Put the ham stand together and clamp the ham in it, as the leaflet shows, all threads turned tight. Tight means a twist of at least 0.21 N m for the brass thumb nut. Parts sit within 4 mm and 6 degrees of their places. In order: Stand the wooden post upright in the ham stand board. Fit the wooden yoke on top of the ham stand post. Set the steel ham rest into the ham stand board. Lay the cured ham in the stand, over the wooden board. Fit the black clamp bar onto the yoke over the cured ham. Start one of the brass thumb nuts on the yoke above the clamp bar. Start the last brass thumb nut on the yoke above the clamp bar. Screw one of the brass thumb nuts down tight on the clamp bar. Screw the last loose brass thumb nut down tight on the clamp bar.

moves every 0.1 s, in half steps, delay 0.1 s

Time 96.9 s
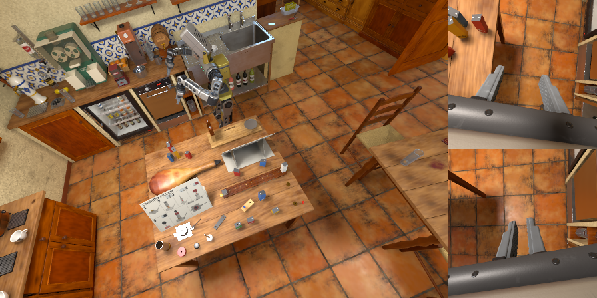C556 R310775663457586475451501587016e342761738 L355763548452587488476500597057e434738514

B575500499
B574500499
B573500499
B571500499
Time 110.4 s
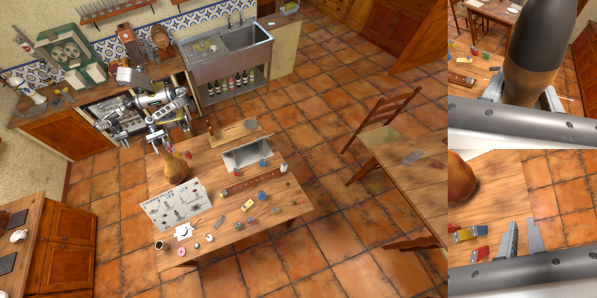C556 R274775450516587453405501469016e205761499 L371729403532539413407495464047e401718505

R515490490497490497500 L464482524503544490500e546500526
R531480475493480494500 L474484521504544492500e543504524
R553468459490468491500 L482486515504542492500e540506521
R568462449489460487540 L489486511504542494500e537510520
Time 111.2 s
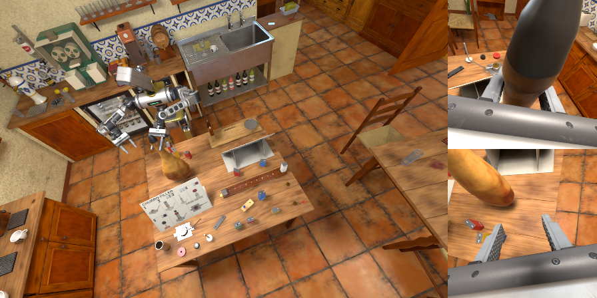C556 R297764433550575456427509432091e218763487 L361729408476544414403497526047e416724511

R583476465481476473500 L496486506498542494500e512524498
R581480470481480471500 L493486505492540496500e511530494
R579484477480486469500 L493484505485538501500e511538494
R576488480479490467500 L493480505479534506500e514548497
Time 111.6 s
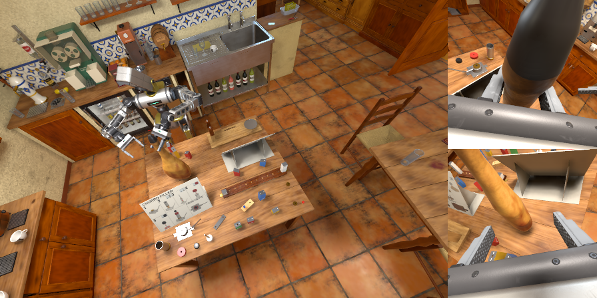C556 R314760426570556457441512420095e226769483 L359729409450543424416497553047e418731510

R574490485477492468500 L495478504474530512500e514552497
R569494489475496469500 L497478503474530516500e509552497
R566498495475500469500 L497478503473528519500
R563500498475504469500 L495476504475528520500
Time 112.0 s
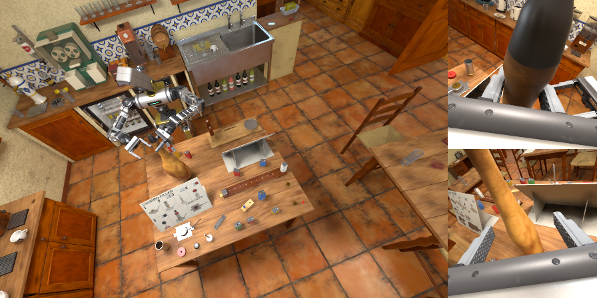C556 R327759423581534453446511416095e231776483 L358728409433527431428497569047e420740509

R560502501474506471500 L496476506476528522500
R555504503473508474500 L496476508479526523500
R553506506473508474500 L496476508479526523500
R550508509472510472500 L496476508477528524500
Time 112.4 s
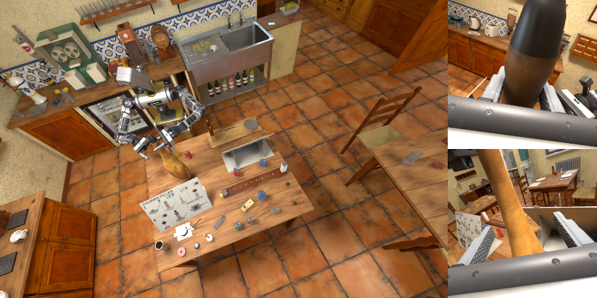C556 R342759423583504444444506417095e242792487 L356726410416505447446497584047e416753504

R547510512473512474500 L497476510479528525500
R545508511474512476500e592584558 L497476510481526524500
R536506510478510481500e582566555 L497478510484522521500
R524506506484508487500 L496480508487516516500
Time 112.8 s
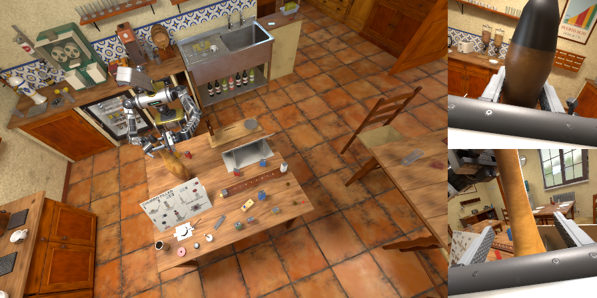C556 R350761425578482440439502421095e255805494 L356724412408488462462496593047e409757501

R510502505491506493500 L496482508488508509500
hold
L500484504
hold
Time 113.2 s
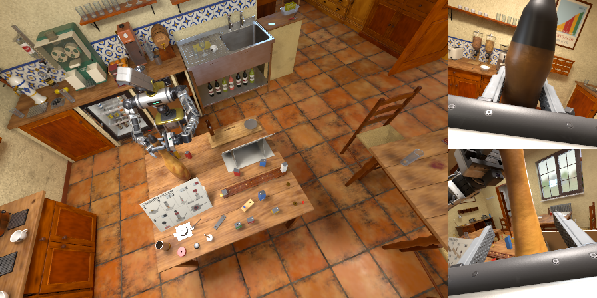C556 R352762425575475439436500423095e262810500 L356724412407482467467496594047e406757499

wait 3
R499500503
hold
R500502504
R499500503
hold
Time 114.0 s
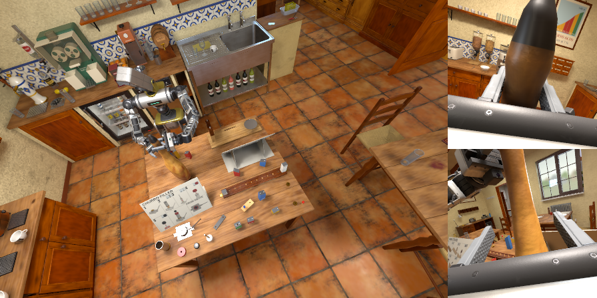C556 R352763426575475439437500423095e262811500 L356724412407482467467496594047e405757499

hold
R512494491504494500500e501484480
R526486478509488501500e502466461
R539482468506488500500e514456452
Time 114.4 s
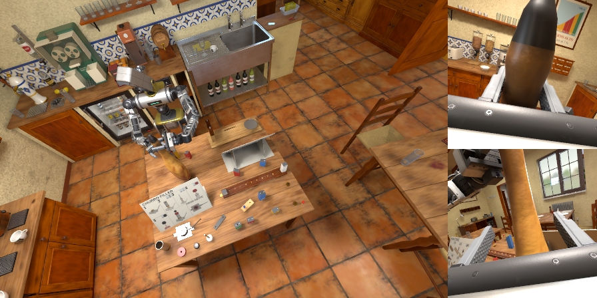C556 R355761423577477441440503420095e263807496 L355724412407482467467496594047e405757499

R546482464504492500500
R549484467
R546484470
R538488475
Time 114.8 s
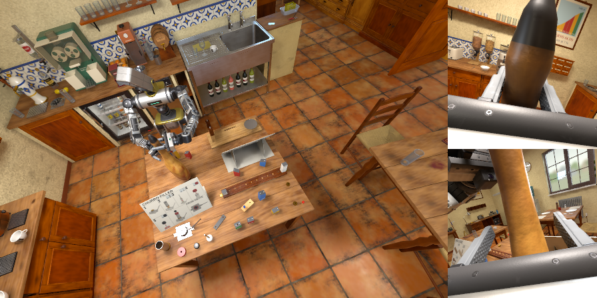C556 R365758415580478443443504418095e269798488 L355724412407482467467496594047e405757499

R525490482
R512494491
hold
hold
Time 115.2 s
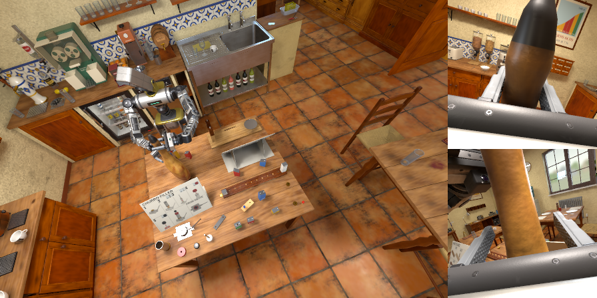C556 R369757413580478443443504418095e272795486 L355724412407482467467496594047e405757499

R499498503500500500460
R499500503500500500460
R499500503500500500460
R501498504500500500460
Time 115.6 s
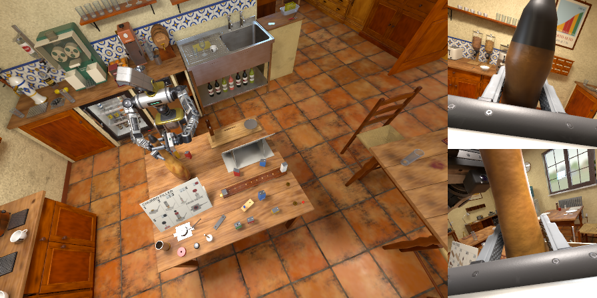C556 R368757412579478443443504418055e272795486 L355724412407482467467496594047e406757499

R502498506500500500490
R502498506500500500490
R502498506500500500490
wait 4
R501490504 L499476503
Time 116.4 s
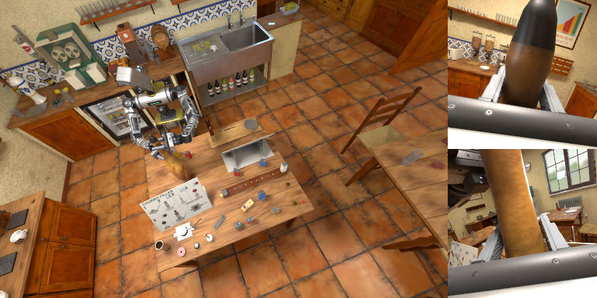C556 R368757412579478443443504418055e272795486 L356724412407482467467496594047e406757499

R501482504 L499468503
R500472506 L498458505
R500462511 L497448510
R499452513 L497438514
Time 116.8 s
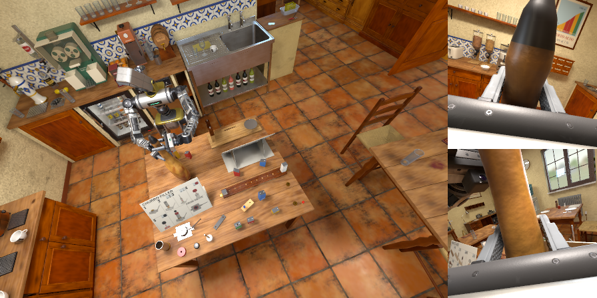C556 R369757411580481442442505419055e273795486 L356724411407483467467496594047e405756498

R497444516 L497430514
R496446518 L497432514
R497452516 L497438514
R497460516
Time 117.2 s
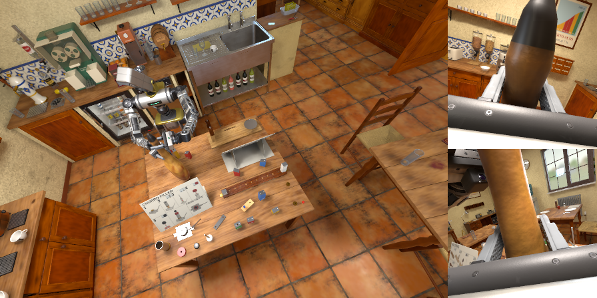C556 R369752411580481443442505418055e274793485 L356719411407483467467497594047e404752498

L497454514
hold
hold
R498458518 L497444514
R496444518 L496430517
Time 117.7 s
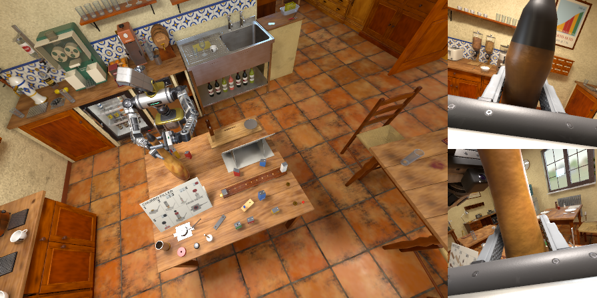C556 R369751411580481442442504419055e274793484 L356718411407483467467497595047e404752497

R496430523 L495418521
R493426528e505484492 L493412526
R489418538 L489404534
R482412549 L483398547
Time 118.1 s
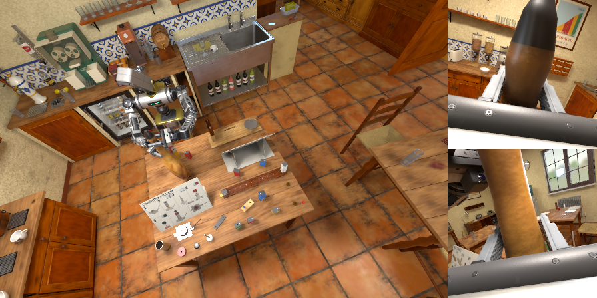C556 R368743412579481442442505419055e276790483 L355710412407484467467497594047e404747498

R471412560494500496500 L473398559491502503500
R462416565492504495500 L463402567491504503500
R457416567492504495500 L457408569491506503500
R455420568492504496500 L454412572491506503500
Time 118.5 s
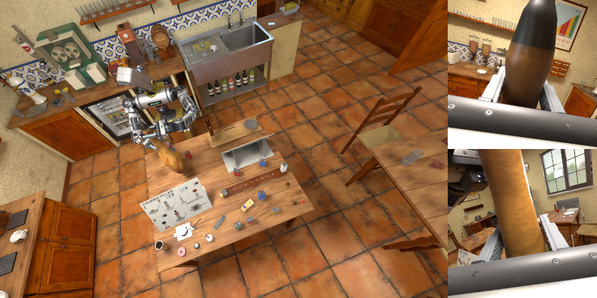C556 R364732420578481441440505420055e277791484 L351699420407484468469497595047e407746500

R453422569492504496500 L454414572491508503500
R453424569492504496500 L454418572491508503500
R453424569493502494500 L454418572491508503500
R455426568492502495500 L454418572491508503500
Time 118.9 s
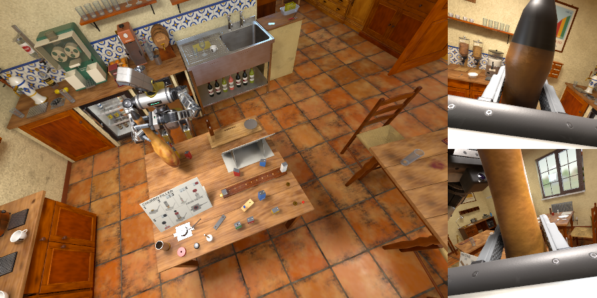C556 R354722430575480437436503423055e277792485 L341689432405483473473498596047e410743501

R455426568492504496500 L454418572491508503500
R455428568494504496500 L456420572491508503500
R459434562494502496500 L462428563493506503500
R468444552492500496500 L471436554493506503500
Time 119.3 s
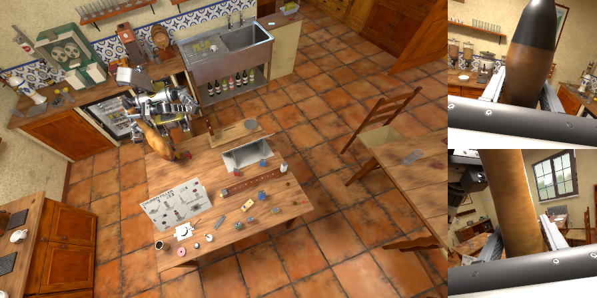C556 R345712441572479434433503426055e277789483 L332679443404483478477500597047e410738502

R481458535 L484450536
L495464521493502503500
L501472515
hold
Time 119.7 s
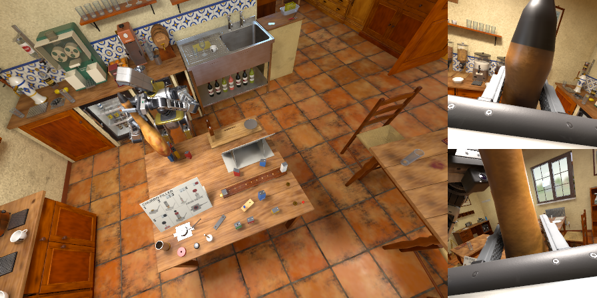C556 R341707446571478433432502427055e276787481 L328674449404482479479500598047e409735502

hold
R496476518496498495500 B499500496
B498500489
B496500480
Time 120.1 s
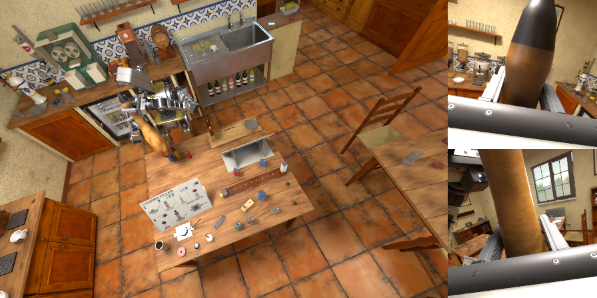C556 R341707446571478433431502427055e276787482 L327674449403483480480501598047e408735502

L499470513 B495500472
R493478515495498498500 B493500464
B492500457
B490501450
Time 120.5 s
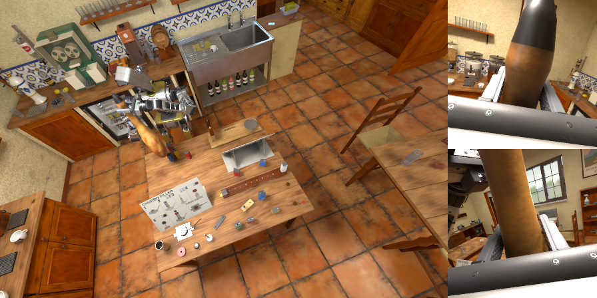C556 R329707447564478427425502434055e266787489 L316675451402483489489501599047e401736495

R496476518 L501468515 B489501443
B488501437
B487500432
L503470514 B486501428
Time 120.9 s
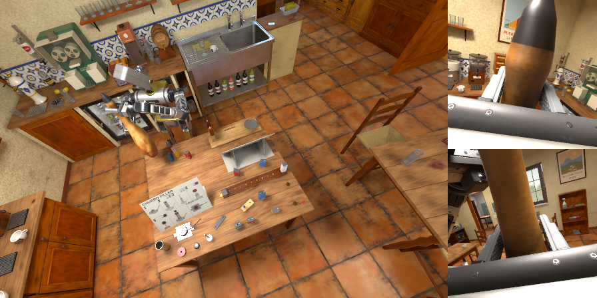C556 R310707450553478418416502446055e256787500 L298674456402482504504501600047e390735488

B486501424
B485501420
B484501418
L507470512498502505500 B484501416
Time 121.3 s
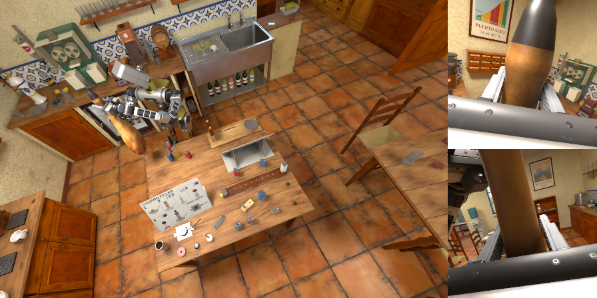C556 R280707462530478407405502469055e239787527 L270674471406482529529501596047e364736478

R506476517 B484501416
B484502416
B484502416
R512478515 B485501418
